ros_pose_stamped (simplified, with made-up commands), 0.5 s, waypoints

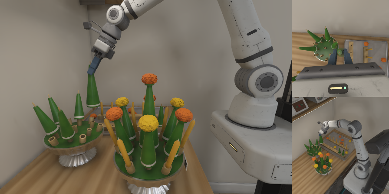R 679 -40 1101, 50 7 -86, 15 -99 0, 21. Base. Camera 441 547 1156, 3 -96 -26, -100 -4 0
pose: {position: {x: 0.6786, y: -0.0396, z: 1.1006}, orientation: {x: -0.962, y: -0.073, z: -0.262, w: 0.018}}
gripper: {position: 0.0213}
base: {forward: 0.0000, left: 0.0000, turn_left: 0.000}

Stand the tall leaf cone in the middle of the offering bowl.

pose: {position: {x: 0.6879, y: 0.0599, z: 1.1445}, orientation: {x: -0.963, y: -0.062, z: -0.263, w: 0.016}}
gripper: {position: 0.0201}
